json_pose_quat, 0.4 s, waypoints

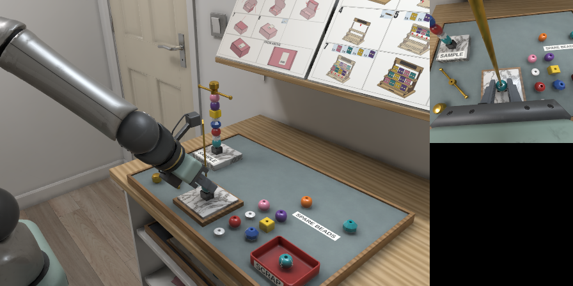R 441 -205 76, 64 -1 -76, -1 -100 0, 25. Camera 30 -779 525, 54 71 -44, 78 -62 -4
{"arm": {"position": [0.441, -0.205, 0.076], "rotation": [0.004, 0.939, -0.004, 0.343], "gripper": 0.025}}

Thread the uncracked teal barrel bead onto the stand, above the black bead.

{"arm": {"position": [0.440, -0.205, 0.075], "rotation": [0.002, 0.940, -0.005, 0.342], "gripper": 0.042}}
